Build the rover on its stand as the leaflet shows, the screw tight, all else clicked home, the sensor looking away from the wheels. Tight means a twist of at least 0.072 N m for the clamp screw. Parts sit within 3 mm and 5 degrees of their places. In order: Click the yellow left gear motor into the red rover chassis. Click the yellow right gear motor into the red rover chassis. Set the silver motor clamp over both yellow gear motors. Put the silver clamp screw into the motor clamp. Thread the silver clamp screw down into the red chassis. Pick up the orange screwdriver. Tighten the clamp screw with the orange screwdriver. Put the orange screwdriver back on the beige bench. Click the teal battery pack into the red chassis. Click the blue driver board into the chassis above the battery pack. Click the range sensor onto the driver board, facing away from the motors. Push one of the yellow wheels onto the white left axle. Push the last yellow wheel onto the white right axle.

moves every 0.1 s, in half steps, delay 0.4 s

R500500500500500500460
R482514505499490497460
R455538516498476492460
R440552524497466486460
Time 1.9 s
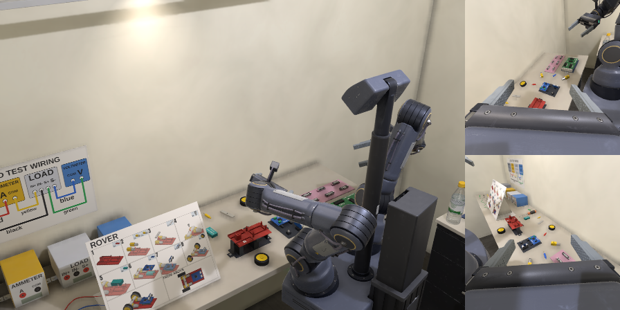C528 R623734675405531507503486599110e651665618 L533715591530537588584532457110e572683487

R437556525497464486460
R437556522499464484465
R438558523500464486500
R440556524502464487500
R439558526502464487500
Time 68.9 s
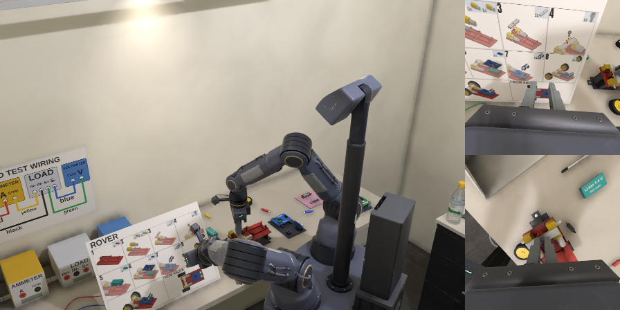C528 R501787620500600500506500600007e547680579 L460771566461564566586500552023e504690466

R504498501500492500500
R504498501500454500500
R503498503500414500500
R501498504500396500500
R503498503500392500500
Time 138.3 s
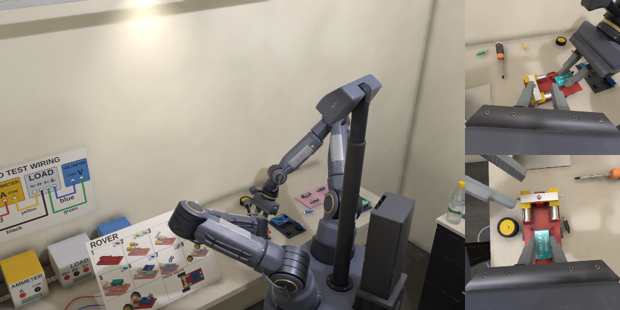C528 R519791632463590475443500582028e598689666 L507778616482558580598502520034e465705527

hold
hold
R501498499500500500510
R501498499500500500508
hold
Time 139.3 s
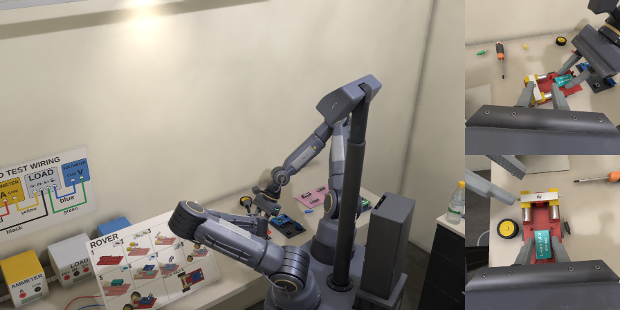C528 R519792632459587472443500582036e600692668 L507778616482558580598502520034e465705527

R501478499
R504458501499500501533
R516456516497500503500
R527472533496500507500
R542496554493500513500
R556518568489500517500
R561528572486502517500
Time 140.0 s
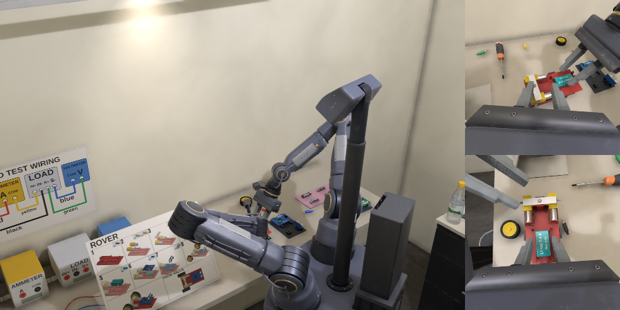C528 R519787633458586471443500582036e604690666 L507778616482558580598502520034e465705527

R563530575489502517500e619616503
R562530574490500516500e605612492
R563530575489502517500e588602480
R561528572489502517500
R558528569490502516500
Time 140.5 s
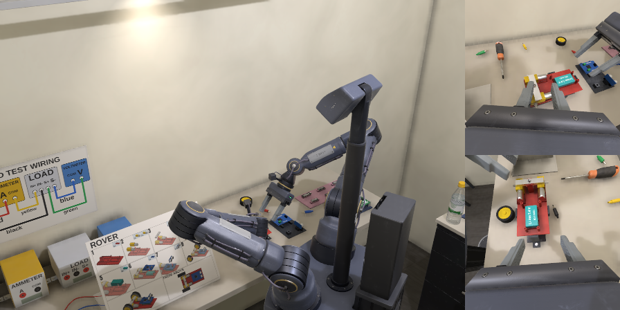C528 R532789649448577464444500583069e630705668 L507778616482558580598502520034e465705527

R535516541494500508500
R511506511
hold
R500498497500500500500
hold
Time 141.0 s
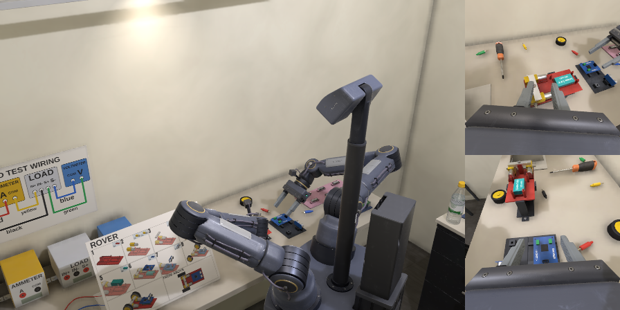C528 R548797669436564457445500583069e653734663 L507778616482558580598502520034e465705526

hold
hold
hold
R499498496
R497498497
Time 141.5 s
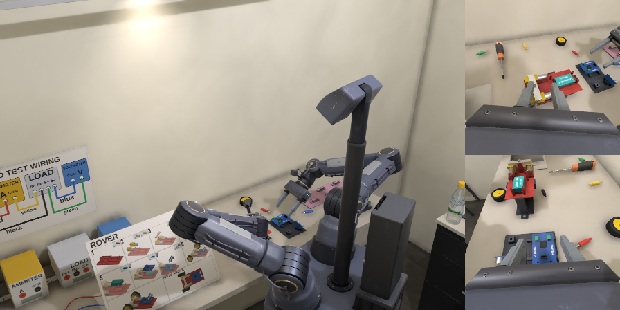C528 R548797669436564457444500583069e653734663 L507778616482558580598502520034e465705527

R497498497
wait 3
R496526493
R490550487
R493552490
R499536496
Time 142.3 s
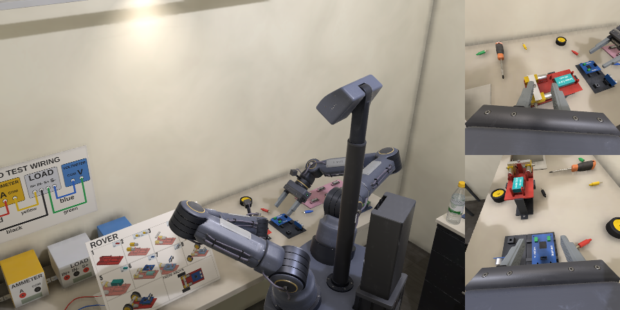C528 R548797669436564457444500583069e653734663 L507778616482558580598502520034e465705527

R501520496
hold
hold
hold
R501498499501500499460
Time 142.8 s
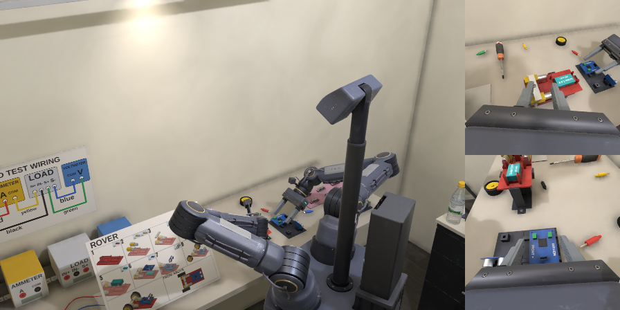C528 R547807668436564457444500583069e652741665 L507778616482558580598502520034e465705527

R501498499501500499460
R500498497500500500460
R500498497500500500460
R499498499500500500490
R499498499500500500490
R501490499500500500490 L497476500500504500466
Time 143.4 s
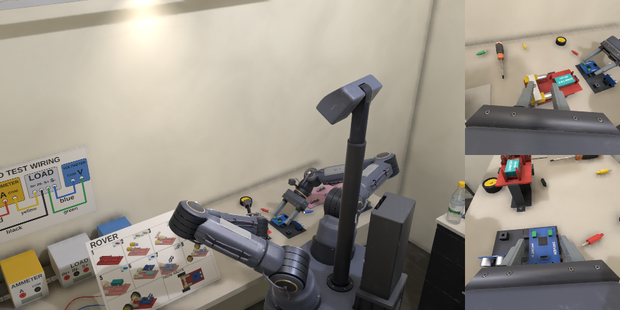C528 R547808668437565457444500583063e652740665 L507778616482558580598502520034e465705527

R501474499 L493434507499512499500
R496458490 L489404511497518500500
R486444477 L487400513496524499500
R480446472 L490422516497526497500
R479460473 L491462514499522499500
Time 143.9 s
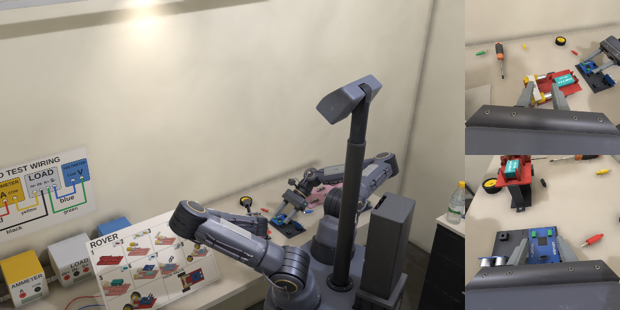C528 R546807668437564457444500583055e651740665 L506776616483558580598502519034e466703525

R480472474 L491496511499516499500
R482476476 L491508508499514499500
R482476473500498503500e497498503 L493510507497514500500
R477472469e493500507 L493518507497516500500e537474543
R465462453e479482513 L490552510497520500500e477514548
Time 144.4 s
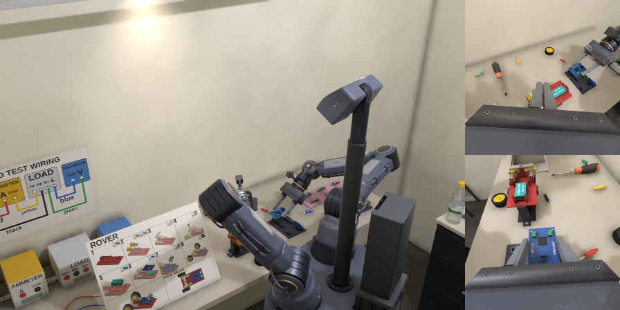C528 R543795663437565457444500583055e651732665 L504757620499561580600502500000e489677511

R452460438e463464520 L487586510496522499500e412564542
R442464428 L486600508496518499500e387596528
R441474424500498500500 L492590506499514501500e395608514
R441486421 L499576501499508501500e408610498
R445500428 L499552499e434592490
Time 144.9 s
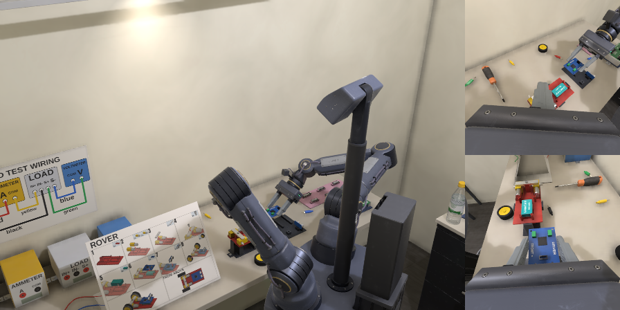C528 R535787653436564457444500583055e645726668 L501766624513563577598501482000e486679522

R461518446 L501534499e462560496
R477526469 L503520500499500501500e483530503
R493516487 L504514501e491516508
L500518500496500501500e493514510
R501500499 L499520499
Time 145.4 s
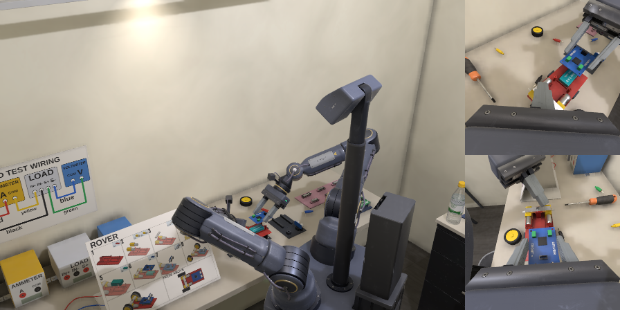C528 R521783635437564456443500582055e630717674 L499785626520564574597500474000e467701522

hold
hold
R500498500 L499520496494498500500
hold
hold
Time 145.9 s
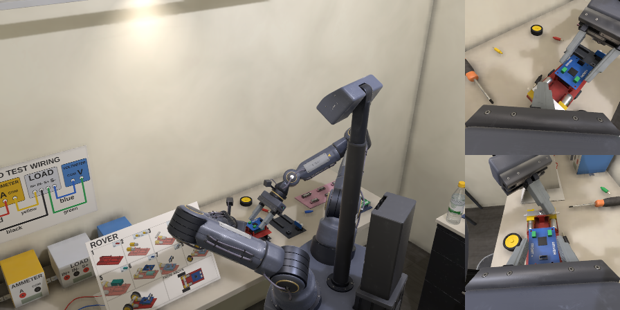C528 R518787631437564456443500582055e623716677 L500787627520564574596501473000e464706522

R500498500
hold
R500500500
R500500500
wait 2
R501500499
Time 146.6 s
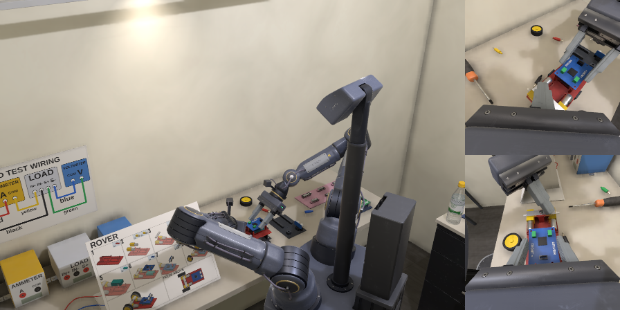C528 R518787632437564456443500582055e623716677 L500787627520564574596501473000e464706522

R501502499
R503504497
R500506497
R500508497
R500508500
R501506499
